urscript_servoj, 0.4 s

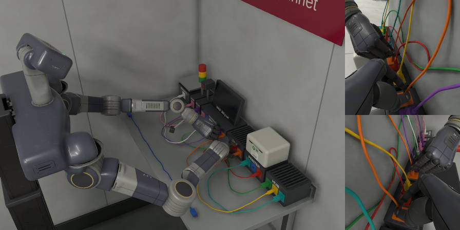R joints 27 66 -85 55 91 -27 -88, 716 -90 46, 71 -6 -70, 8 100 0, 0, tips 16 36 124, 16 54 126, 6 44 69, -10 41 61, -21 40 55. L joints 18 61 -68 48 89 -36 -102, 722 44 48, 72 -3 -69, 4 100 0, 0, tips 16 -37 124, 16 -55 126, 7 -44 68, -10 -41 61, -21 -40 55. Torso joints 568. Base. Camera -24 -1042 1091, 36 74 -57, 88 -47 -5
servoj([0.4708, 1.1531, -1.4822, 0.9627, 1.5921, -0.4657, -1.5398]) # right
rq_move(255) # right
set_thumb([0.016, 0.036, 0.124]) # right
set_index([0.016, 0.054, 0.126]) # right
set_middle([0.006, 0.044, 0.069]) # right
set_ring([-0.010, 0.041, 0.061]) # right
set_little([-0.021, 0.040, 0.055]) # right
servoj([0.3134, 1.0695, -1.1928, 0.8306, 1.5492, -0.6203, -1.7740]) # left
rq_move(255) # left
set_thumb([0.016, -0.037, 0.124]) # left
set_index([0.016, -0.055, 0.126]) # left
set_middle([0.007, -0.044, 0.068]) # left
set_ring([-0.010, -0.041, 0.061]) # left
set_little([-0.021, -0.040, 0.055]) # left
set_torso([0.568])
set_base([0.000, 0.000, 0.0000])

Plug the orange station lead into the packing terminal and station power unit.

servoj([0.4929, 1.1657, -1.5017, 1.0073, 1.5607, -0.4648, -1.4855]) # right
set_thumb([0.016, 0.040, 0.123]) # right
set_index([0.017, 0.050, 0.124]) # right
servoj([0.3545, 1.0824, -1.2439, 0.8985, 1.5340, -0.6134, -1.7075]) # left
set_thumb([0.016, -0.043, 0.123]) # left
set_index([0.017, -0.049, 0.124]) # left
set_middle([0.007, -0.044, 0.069]) # left
